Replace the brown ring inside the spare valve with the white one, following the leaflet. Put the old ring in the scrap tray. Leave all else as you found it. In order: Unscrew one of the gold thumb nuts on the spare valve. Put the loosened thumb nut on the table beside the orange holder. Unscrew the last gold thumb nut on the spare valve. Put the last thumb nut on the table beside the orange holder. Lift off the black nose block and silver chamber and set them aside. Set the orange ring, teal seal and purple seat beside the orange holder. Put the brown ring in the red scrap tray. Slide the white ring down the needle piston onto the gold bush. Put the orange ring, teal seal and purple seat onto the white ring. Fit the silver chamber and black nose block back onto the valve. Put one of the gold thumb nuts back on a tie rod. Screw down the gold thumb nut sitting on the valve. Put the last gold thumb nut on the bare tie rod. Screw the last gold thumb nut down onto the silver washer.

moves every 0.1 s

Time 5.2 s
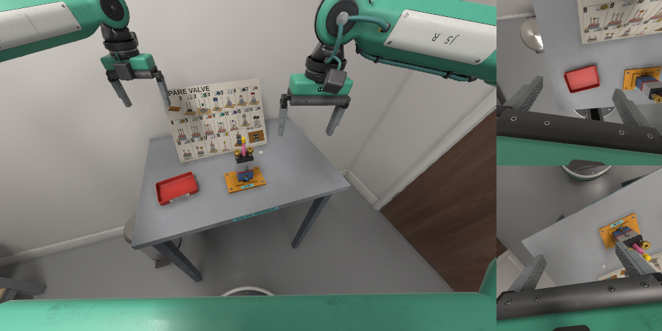C546 R533560335500600499400500499110e620518304 L421559371500600500600500502110e369516295

R500499499500500500460 L500499499
R499499500500505500460 L497499499
R497500501500512500460 L492499499
R493501503500519500462 L482499498
R489501506500522500500 L473499498
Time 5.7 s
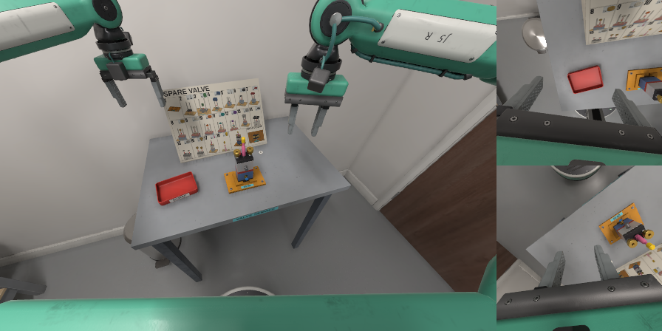C546 R530561336500600499402500519044e618517305 L415559371500600500600500502110e367517293

R484502509500525500500e485492507 L467499498
R481503511501529501500e482490508 L466499499
R479503513501533501500e479490509 L472499499
R478504514500536501500e476490510 L482499499
R478505514500538500500 L491499498
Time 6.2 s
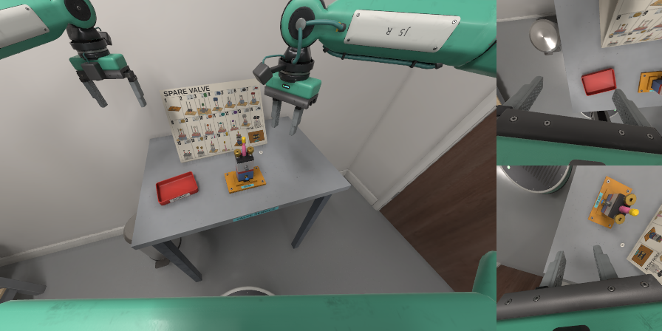C546 R520563343499600499429501571044e609512309 L401559370500600499600500502110e361520289

R478505515500540500500 L497498499
R477505515501540501500
R477505515501539501500e473490507
R479505514501537500500
R480505512501534500500
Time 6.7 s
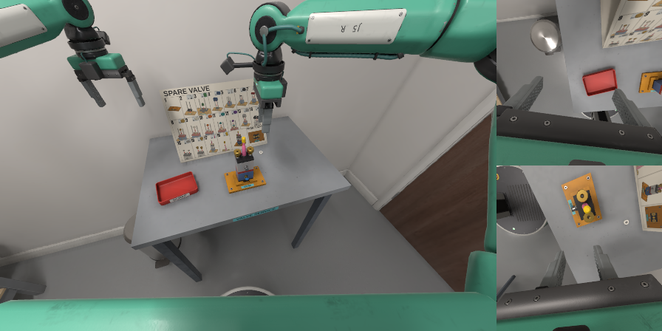C546 R507566352500600499493501600044e594506313 L401559370500600499600500502110e361520288

R482505511501530500500
R486504509501526500500
R491503506500523501500
R494502503500520501500e489495501
R497500501501514500500
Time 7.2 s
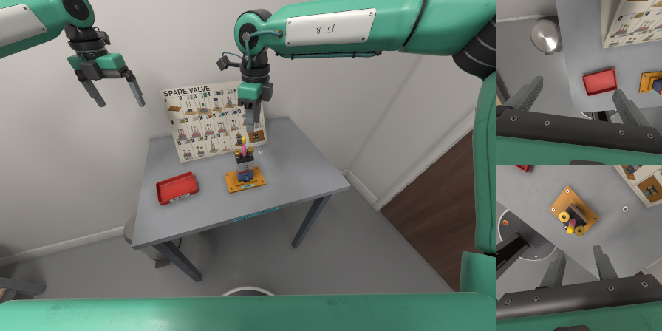C546 R501569356500600500537500593044e585504315 L401559370500600499600500502110e361520288

R499499500501506500500 L501499498
hold
hold
R502499499
hold
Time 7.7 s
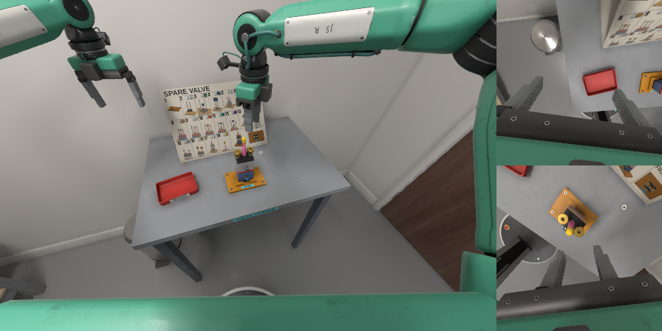C546 R501569356500600500539500592044e585503315 L401559370500600499600500502110e361520288

hold
R502498498 L502497498
R503498497
L502498498
hold
hold
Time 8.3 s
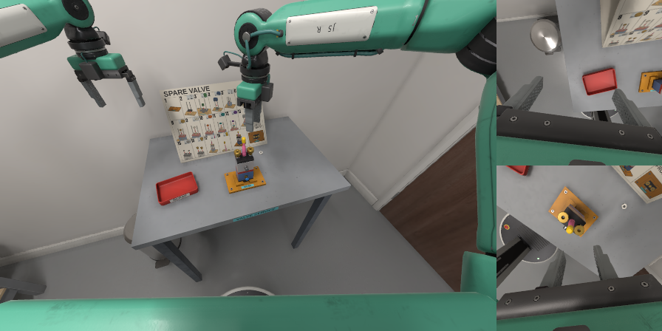C546 R501568355500600500539500592044e585503315 L401559370500600499600500502110e361520288

R500507499500505500489
R500514499499510500500
R500520499499514500500
R500524500500514500500
R500530499500509500500
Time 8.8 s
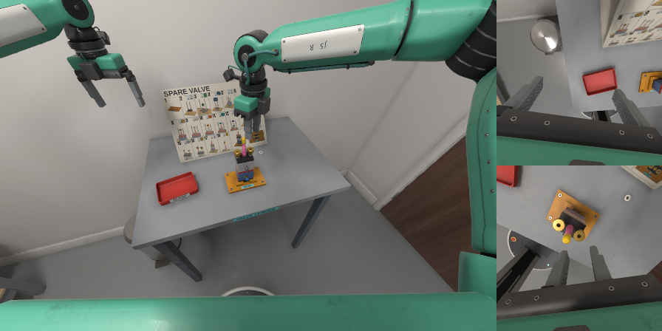C546 R500578356500600499556501583033e584505316 L401559370500600499600500502110e361520288

R501533499
R501531499
R501525499e497510506
R501519499
R501513499 L501498498
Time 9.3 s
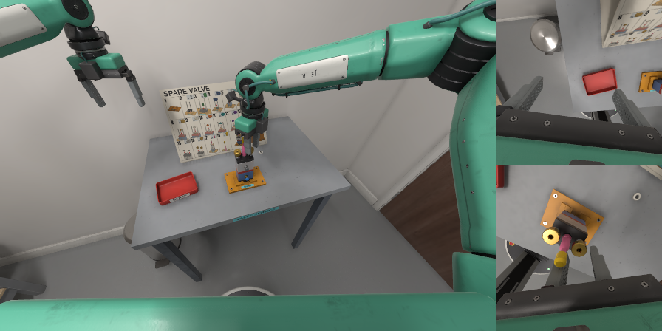C546 R500592356500600499557501582033e583510319 L401558370500600499600500502110e361520288

R501507499
hold
R501500499
hold
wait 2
R501499499500500500484
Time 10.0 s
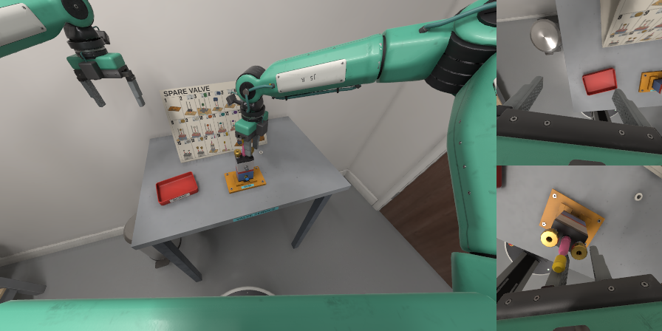C546 R500594356500600499557501582031e583511320 L401558370500600499600500502110e361520288

hold
R501499498
hold
R501499499500489500493
R502499500500471500504
R502499501500457500500
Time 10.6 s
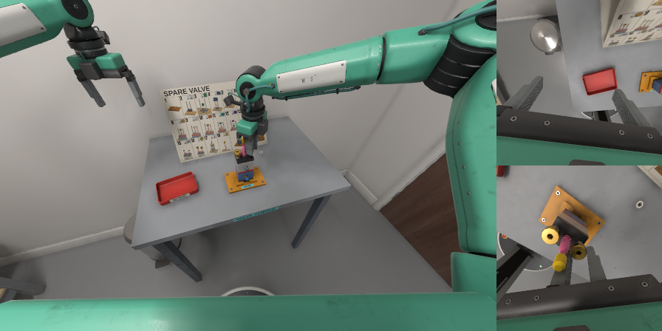C546 R501594356500600499540501592024e584513321 L401558370500600499600500502110e361520288

R502499502500451500500e504515506
R501499502500448501500
R501499502500447501500
R500499502500446500500e501515506
R500499502500446500500
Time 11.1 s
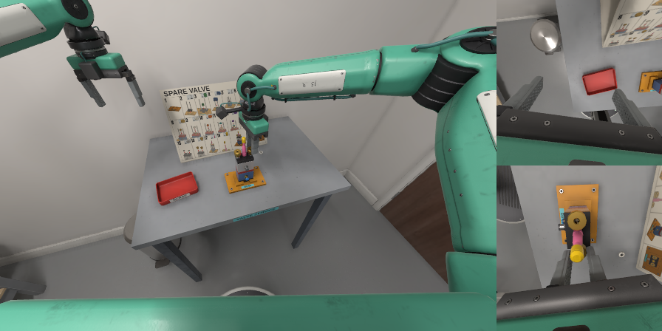C546 R501594357500600499448501586024e586521323 L401558370500600499600500502110e361520288

R499499501501448500500
R499500501501451500500e500512504
R500500500500464500500
R501500499500483500500
R501500499
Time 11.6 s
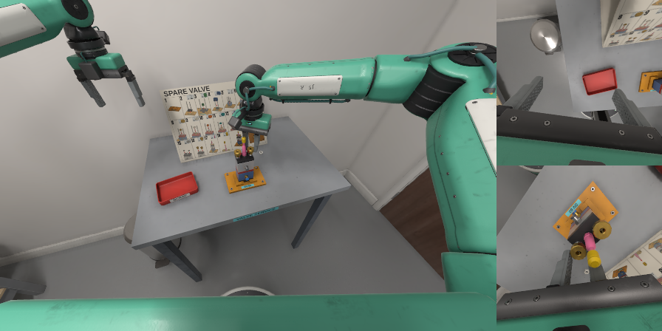C546 R500594358500600499405500531024e587526325 L401558370500600499600500502110e361520288

hold
R501500499500500500500
R502500499500504500510
R502500499500512500505
R503500498500527500500
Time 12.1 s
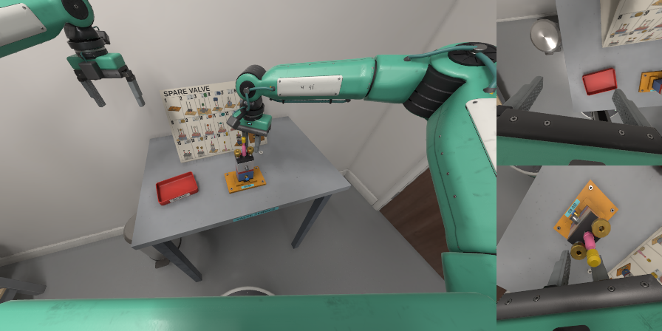C546 R500594358500600499409500542029e587525325 L401558370500600499600500502110e361520288

R503498497500545501500e498489497
R503498496500556501500
R502498496500560500500
R502500495500560500500e495485495
R501499496500560500500
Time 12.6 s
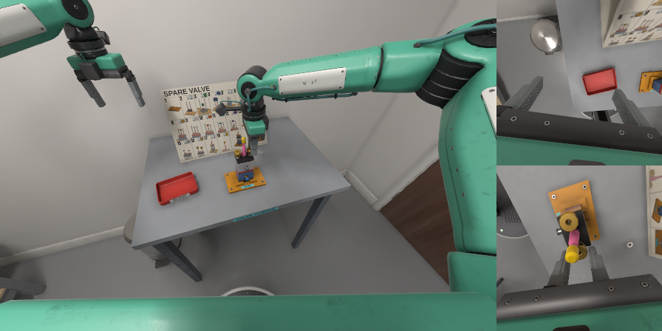C546 R501594357500600499491501600029e586518322 L401558370500600499600500502110e361520288

R501499495500560500500
R500499496500560501500e493485495
R500499497501547501500
R501498497500523500500
R501499498500506500500
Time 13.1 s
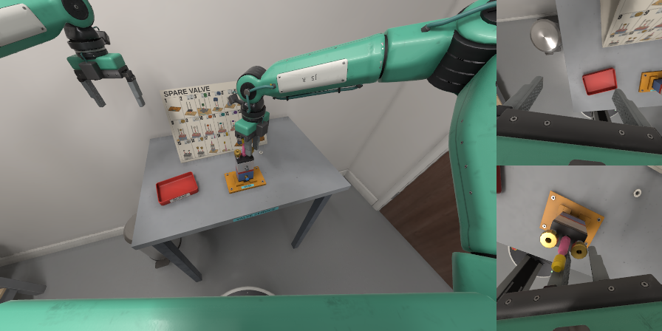C546 R501594355500600499562501578029e584511320 L401558370500600499600500502110e361520288

hold
hold
R502499499500491500488
R502499500500480500500
R502500501500464500500
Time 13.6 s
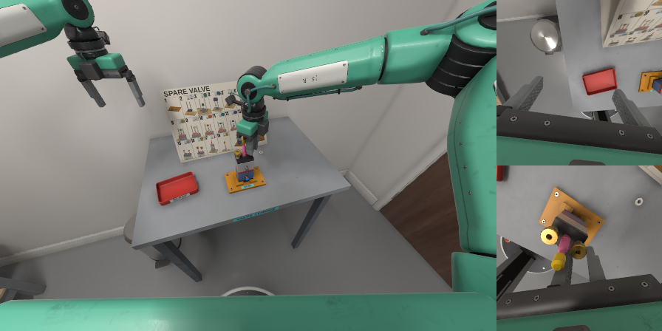C546 R501594356500600499545501589022e584512320 L401558370500600499600500502110e361520288

R501499502500449500500
R501499502500441500500e503517507
R500500502500439500500
R499500502501440500500
R499500502500440500500e500517506
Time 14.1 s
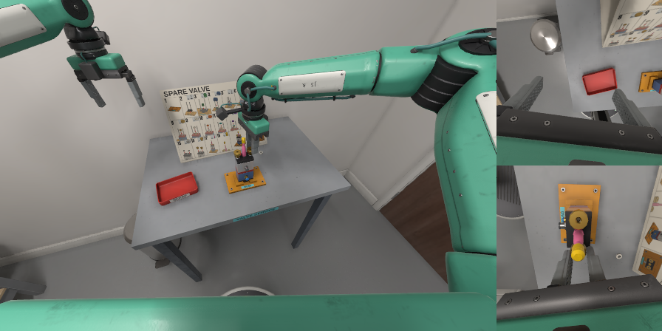C546 R501594358500600499442500582022e587521323 L401558370500600499600500502110e361520288

R499500501500440500500
R498500500500444500500
R499500500500464500500
hold
hold
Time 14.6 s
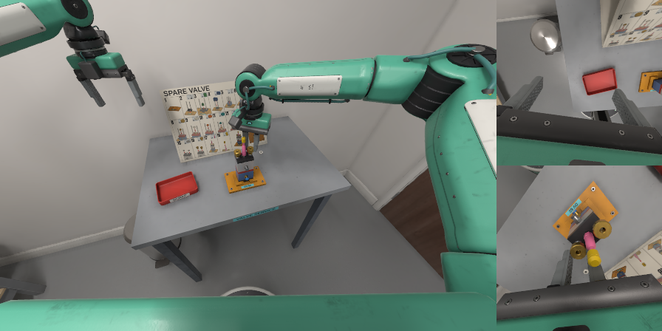C546 R500593358500600499405500530022e587526325 L401558370500600499600500502110e361520288

hold
R502500498500508500510
R502500498500519500507e498495499
R503499498500537500500
R503498497500552501500
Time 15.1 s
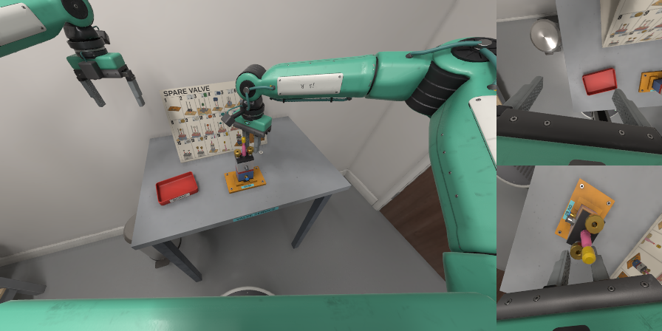C546 R500594358500600499424501565029e587524324 L401558370500600499600500502110e361520288

R503499496500559501500e498487496
R503499496500560500500e496484495
R502499495500560500500e494484495
R501499495500560500500
R500498496500560500500
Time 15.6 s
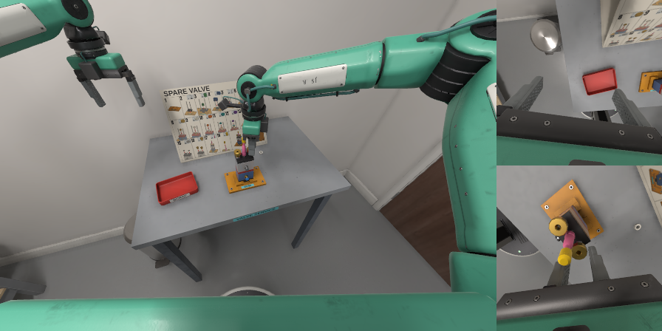C546 R501594356500600499524501597029e585516322 L401558370500600499600500502110e361520288

R500499496500556500500
R500499497501536500500
hold
hold
hold
R501499499500500501500
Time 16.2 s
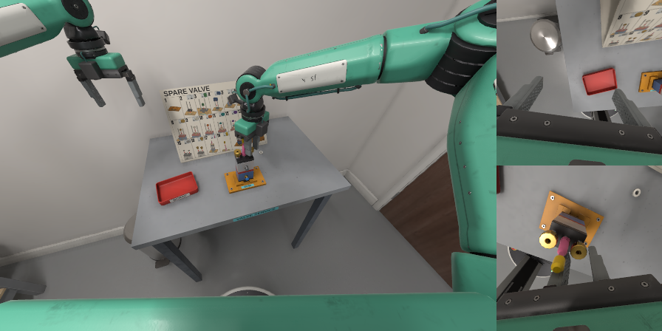C546 R501594355500600499562500578029e583512320 L401558370500600499600500502110e361520288

R501499499500499501487e499500500
R501499499500491500500
R502499500500481500500
R502499501500464500500
R502499502500449500500
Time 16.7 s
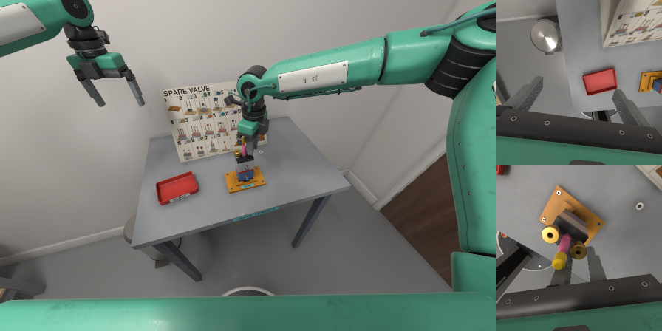C546 R501593356500600499537501593024e585514321 L401558370500600499600500502110e361520288

R501499502500442500500e503517507
R500499502500440500504
R499499502501439500500
R499499502500440500500e501516506
R499499502500440500500
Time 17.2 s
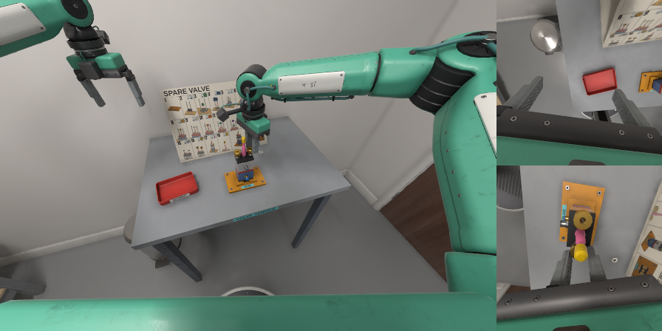C546 R500593358500600499434501575024e587522324 L401558370500600499600500502110e361520288

R498499501500444500500
R499499500500465500500
R500499499500487501500
hold
hold
